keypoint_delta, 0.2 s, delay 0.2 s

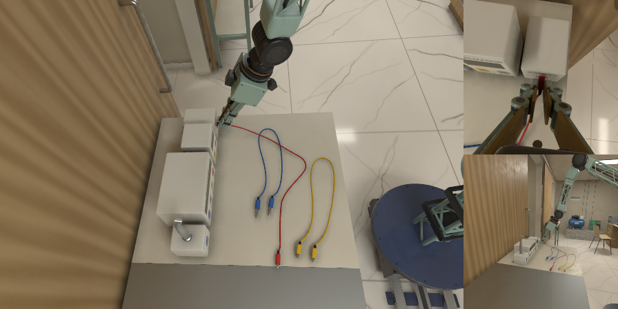R -109 763 602, -46 89 2, 5 0 100, 11. Base. Camera 818, -10 85 52, 99 11 0

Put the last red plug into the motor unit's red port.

R501500499499500479501501522 B500500500
